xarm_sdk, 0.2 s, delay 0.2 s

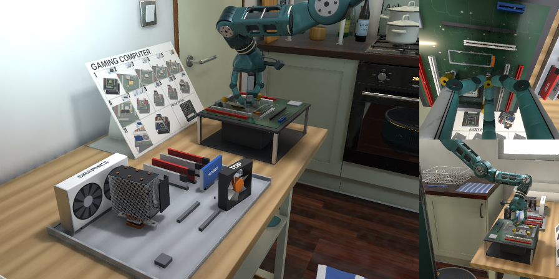R 465 -306 141, 2 0 -100, 83 55 1, 11, tips 0 -16 152, 11 7 151, -11 6 152. Base. Camera 583 758 488, 0 -91 -41, -100 1 0
arm.set_servo_cartesian([465.1, -306.0, 140.5, 179.3, 0.6, 123.4])
arm.set_gripper_position(63)
arm.move_thumb(0.0, -15.5, 152.4)
arm.move_index(11.4, 6.6, 151.3)
arm.move_middle(-11.0, 6.3, 151.7)
base.move(0.0, 0.0, 0.0)

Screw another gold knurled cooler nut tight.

arm.set_servo_cartesian([463.1, -305.0, 142.7, 172.1, -2.4, 73.2])
arm.set_gripper_position(0)
arm.move_thumb(0.0, -2.5, 146.4)
arm.move_index(0.3, -1.5, 145.2)
arm.move_middle(1.6, -2.4, 143.8)
